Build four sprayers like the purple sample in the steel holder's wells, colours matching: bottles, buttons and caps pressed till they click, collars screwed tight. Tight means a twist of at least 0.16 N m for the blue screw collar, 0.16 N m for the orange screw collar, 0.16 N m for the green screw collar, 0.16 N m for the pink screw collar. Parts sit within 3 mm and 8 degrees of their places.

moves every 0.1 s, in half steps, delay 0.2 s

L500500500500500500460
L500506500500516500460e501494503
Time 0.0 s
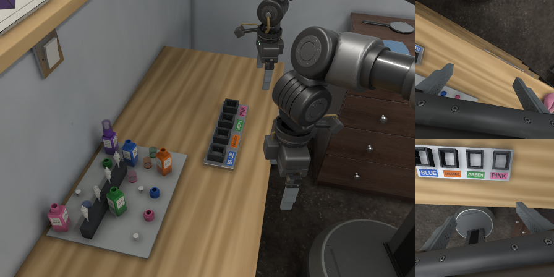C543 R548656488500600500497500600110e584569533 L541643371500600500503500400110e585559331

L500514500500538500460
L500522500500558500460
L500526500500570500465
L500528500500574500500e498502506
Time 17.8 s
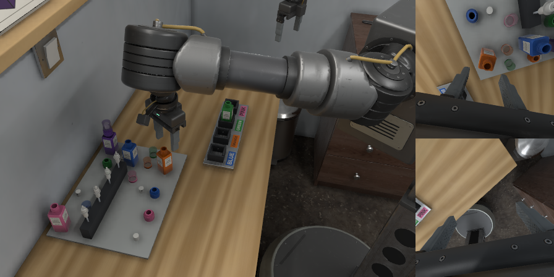C543 R579656558500600500569500573110e637569564 L476676433500600500432500573055e480576380

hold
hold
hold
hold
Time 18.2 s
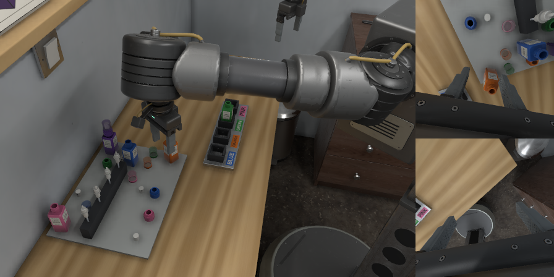C543 R579656558500600500569500573110e637569564 L475676431500600500433500574055e480578377

L504486512
L507478526
L512488544
L517508554
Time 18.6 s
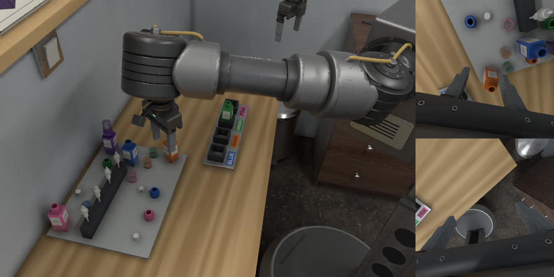C543 R579656558500600500569500573110e637569564 L475674433500600500433500574055e480578378

L515516549
L509512536
L506508517
L502502505
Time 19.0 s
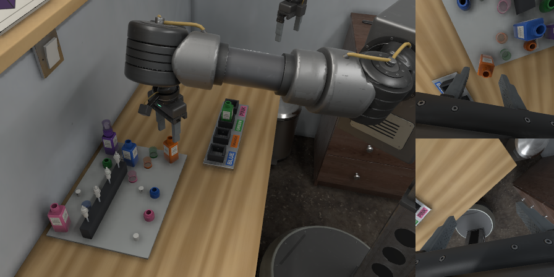C543 R579656558500600500569500572110e637569564 L478675443500600500433500574055e480578387

hold
hold
hold
L498516499500498500500
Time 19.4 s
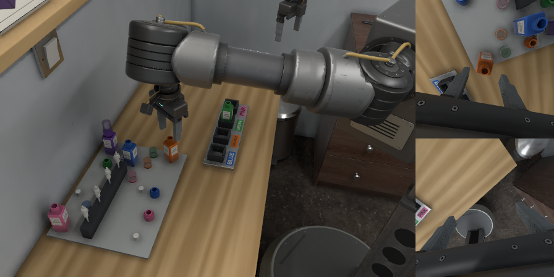C543 R579656558500600500569500573110e637569564 L478676444500600500433500574055e480579389

L499534497500494500500
L501550498
L501552498
L500544500
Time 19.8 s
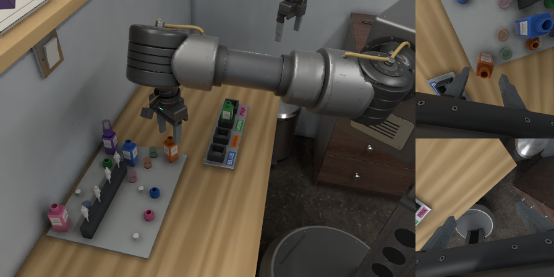C543 R579656558500600500569500573110e637569564 L478680444500600500431500572055e480581390

L500530500e501512509
L500516500
hold
hold
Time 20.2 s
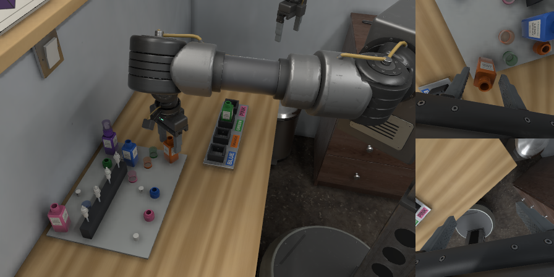C543 R579656558500600500569500573110e637569564 L478688444500600500431500572055e480586392

hold
L500500500500500500468
hold
hold
hold
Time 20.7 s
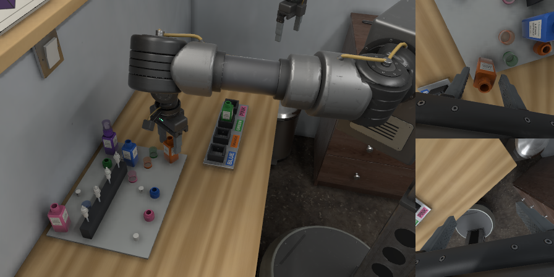C543 R579656558500600500569500573110e637569564 L478688444500600500431500572048e480586392

hold
hold
L502496501
L502478501500498500500
L504458501500492500500
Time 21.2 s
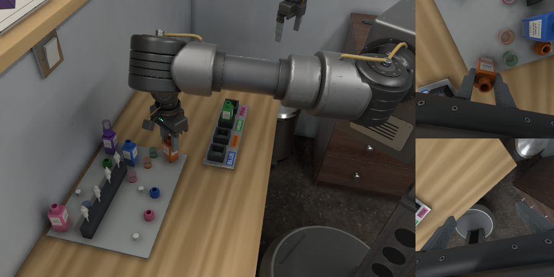C543 R579656558500600500569500573110e637569564 L478688444500600500431500572033e480586392

L518440509500484500500
L536436519500476500500
L564446534498470499500
L585464547498466499500
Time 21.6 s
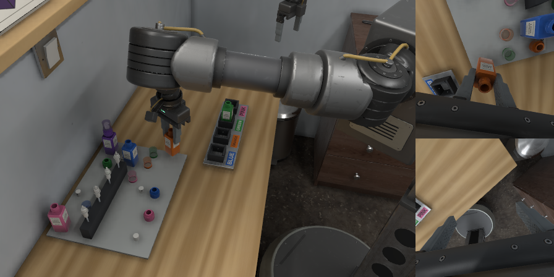C543 R579656558500600500569500573110e637569564 L480679445500600501425499567033e480582391

L599486555498464499500e511494569
L600500556500464500500e517500580
L596506552500466500500e517506576
L583508544501470498500e521510571
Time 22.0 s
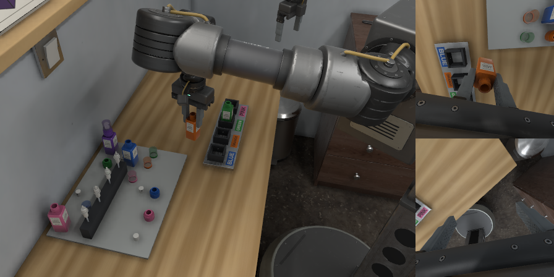C543 R579655558500600500569500573110e637569564 L499673456499600500411500545033e483578404

L569506538501474498500
L555506529501480498500
L539504520500486500500
L525502512500492500500
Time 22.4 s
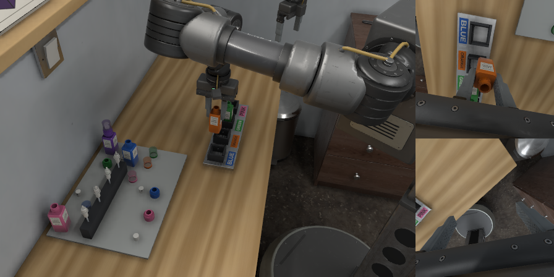C543 R579656558500600500569500573110e637569564 L514675464500600500404500528033e486580416

L512500507500496500500
hold
L500500500
hold
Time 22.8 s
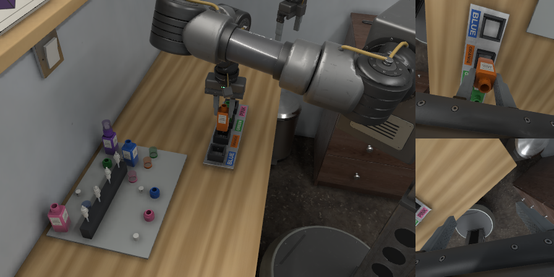C543 R579656558500600500569500573110e637569564 L517675466500600500403500524033e488581419

hold
L500518500
L500534500
L501542498
L500538500
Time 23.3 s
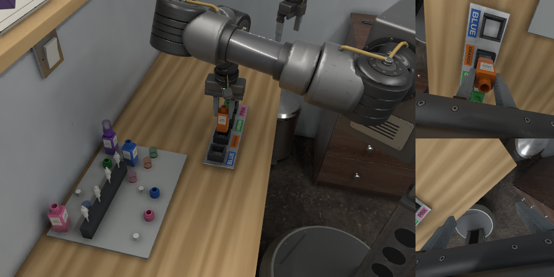C543 R579656558500600500569500573110e637569564 L517677466500600500403500524033e488582420

L500536500
L500534500
L501532498
L500528500
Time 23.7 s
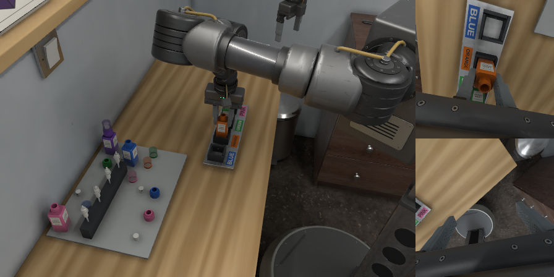C543 R579656558500600500569500573110e637569564 L517686465500600500403500524033e488589421

L500526500
L500530500
L500532500
L500530500
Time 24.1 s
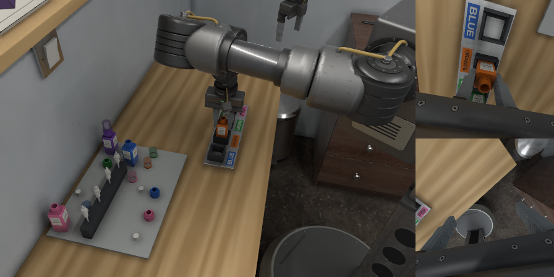C543 R580655557500600500569500573110e637569564 L518687466500600500403500524033e488591421

L501516498
L501500498e498492499
L500496500
hold
L500496500
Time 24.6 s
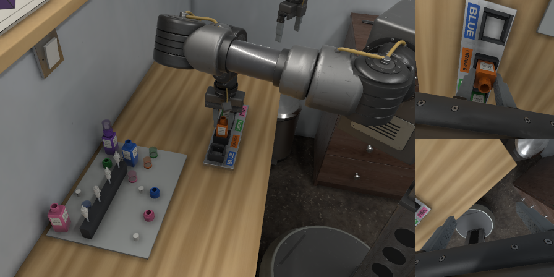C543 R579656558500600500569500573110e637569564 L518687466500600500403500524033e488590421

hold
hold
L500500500
hold
hold
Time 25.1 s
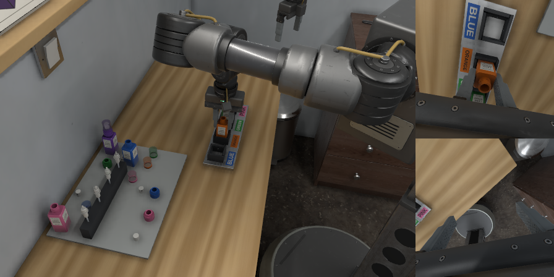C543 R579656558500600500569500572110e637569564 L518687466500600500403500524033e488590421

hold
L500500500500500500514
hold
hold
hold
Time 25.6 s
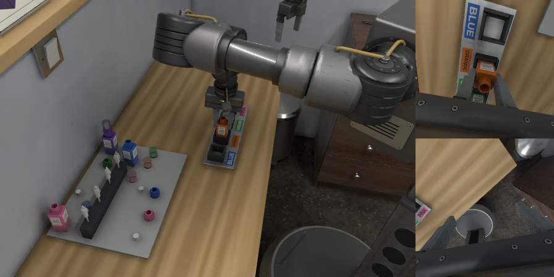C543 R579656558500600500569500573110e637569564 L518687466500600500403500524033e488590421

L500492500
L501470498
L501448498
L498432499
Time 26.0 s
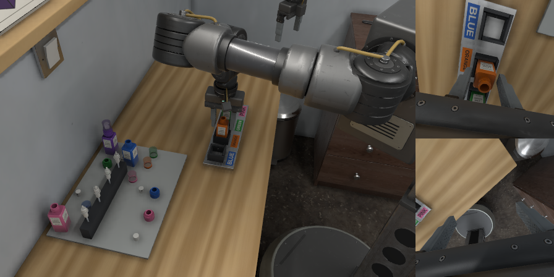C543 R579656558500600500569500573110e637569564 L517687466500600500403500524047e488589421

L487432495
L465450486500502500500
L437470475
L408484465500504500500e478482431
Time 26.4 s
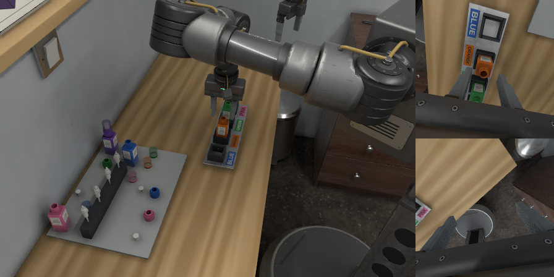C543 R579656558500600500569500573110e637569564 L516673465500600500403499524047e486580416

L389492460500506500500e480488427
L382498457500506500500e482496428
L384502455500506500500e486502438
L382504455500506500500e489500442
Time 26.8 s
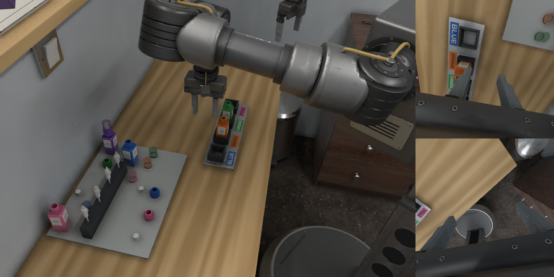C543 R579656558500600500569500573110e637569564 L497670458500600500404500527047e482577402

L384504455500506500500e493500454
L384504457e496502468
L389504460499504502500e497502480
L401506462499506502500
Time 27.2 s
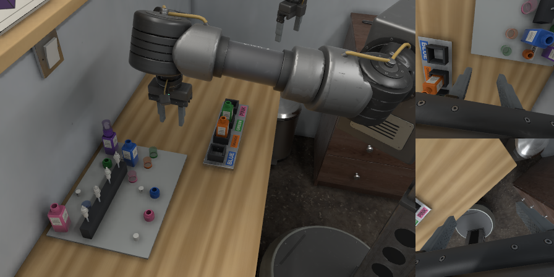C543 R579656558500600500569500572110e637569564 L476671450501600500405501531047e481578394

L414508467
L431512474499504502500
L449516482
L468516489
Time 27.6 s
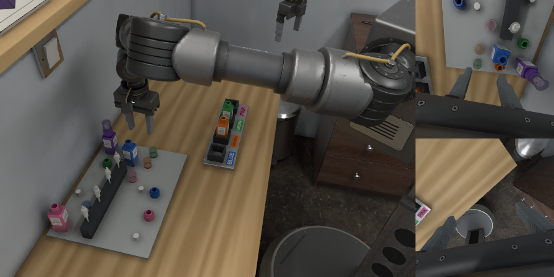C543 R579656558500600500569500573110e637569564 L456672442501600500406501533047e480579392

L485514494
hold
L500502500
hold
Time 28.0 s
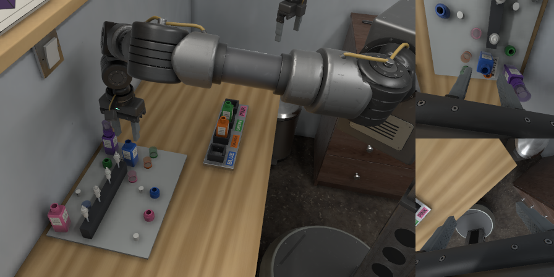C543 R579656558500600500569500573110e637569564 L448675440500600500406500535047e480581393

hold
L500516500500498500508
L500534500
L501548498500498500500
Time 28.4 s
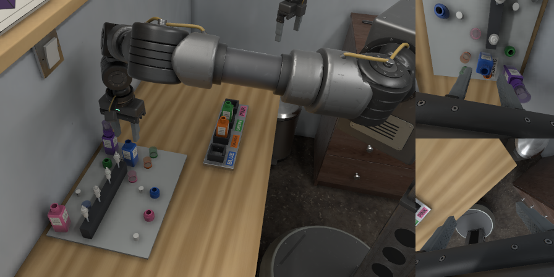C543 R579656558500600500569500573110e637569564 L448676440500600500406500534047e480582393

L500552500
L500544500
L500530500
L500514500
